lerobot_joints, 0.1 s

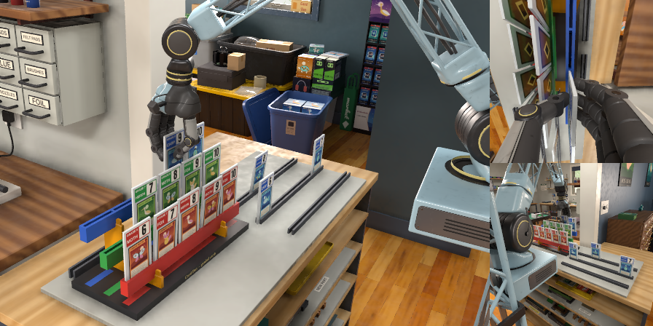R joints -18 34 5 91 -7 51 32, 748 263 256, 8 -1 -100, 99 -10 8, 0, tips 0 -13 175, 30 9 178, 0 10 177, -30 11 178. Torso joints 583. Base. Camera 92 1245 743, 39 -83 -40, -89 -45 5
{"j1.pos": -18.3, "j2.pos": 34.2, "j3.pos": 5.0, "j4.pos": 91.2, "j5.pos": -6.7, "j6.pos": 50.8, "j7.pos": 32.3, "grip.pos": 0, "thumb_x.pos": 0.0, "thumb_y.pos": -12.8, "thumb_z.pos": 175.4, "index_x.pos": 30.3, "index_y.pos": 9.2, "index_z.pos": 177.6, "middle_x.pos": 0.0, "middle_y.pos": 10.2, "middle_z.pos": 177.4, "ring_x.pos": -30.3, "ring_y.pos": 10.8, "ring_z.pos": 177.7, "t1.pos": 583.3, "forward.pos": 0.0, "left.pos": 0.0, "turn_left.pos": 0.0}

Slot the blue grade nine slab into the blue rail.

{"j1.pos": -18.4, "j2.pos": 34.5, "j3.pos": 5.0, "j4.pos": 91.4, "j5.pos": -6.8, "j6.pos": 50.3, "j7.pos": 32.3, "grip.pos": 0, "thumb_x.pos": 0.0, "thumb_y.pos": 14.3, "thumb_z.pos": 160.4, "index_x.pos": 30.3, "index_y.pos": -9.7, "index_z.pos": 168.7, "middle_x.pos": 0.0, "middle_y.pos": -4.2, "middle_z.pos": 171.0, "ring_x.pos": -30.3, "ring_y.pos": -5.5, "ring_z.pos": 170.3, "t1.pos": 583.3, "forward.pos": -0.1, "left.pos": 0.0, "turn_left.pos": 0.0}
